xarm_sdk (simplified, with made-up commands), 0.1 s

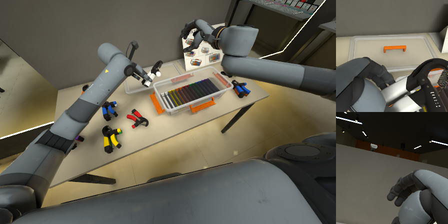R 608 -191 418, 49 48 -72, 85 -8 53, 44, tips 16 16 123, 26 76 124, 6 77 125, -13 40 66. L 625 -9 249, -13 -65 -75, -89 -25 38, 51, tips 17 -12 123, 26 -78 125, 6 -82 124, -13 -42 57. Base. Camera 120 -15 656, 55 -11 -83, -20 -98 0
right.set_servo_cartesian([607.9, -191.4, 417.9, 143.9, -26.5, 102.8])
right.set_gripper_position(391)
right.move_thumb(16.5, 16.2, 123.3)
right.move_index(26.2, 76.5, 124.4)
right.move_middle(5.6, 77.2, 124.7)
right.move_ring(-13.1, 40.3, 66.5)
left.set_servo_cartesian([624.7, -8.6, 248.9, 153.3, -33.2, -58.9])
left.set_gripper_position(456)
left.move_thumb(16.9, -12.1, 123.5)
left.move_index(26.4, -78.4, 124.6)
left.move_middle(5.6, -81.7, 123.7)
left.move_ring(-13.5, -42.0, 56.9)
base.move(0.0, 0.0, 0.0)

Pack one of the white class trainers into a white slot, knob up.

right.set_servo_cartesian([622.9, -171.4, 421.6, 139.1, -28.4, 105.5])
right.set_gripper_position(388)
right.move_thumb(16.6, 16.1, 123.3)
right.move_index(25.9, 76.7, 124.4)
right.move_middle(5.6, 76.6, 124.7)
right.move_ring(-13.1, 40.2, 65.8)
left.set_servo_cartesian([635.2, -29.2, 264.8, 144.4, -33.4, -42.0])
left.set_gripper_position(324)
left.move_thumb(20.8, -45.1, 115.7)
left.move_index(24.6, -59.5, 120.8)
left.move_middle(5.6, -67.5, 120.7)
left.move_ring(-13.2, -41.2, 57.3)
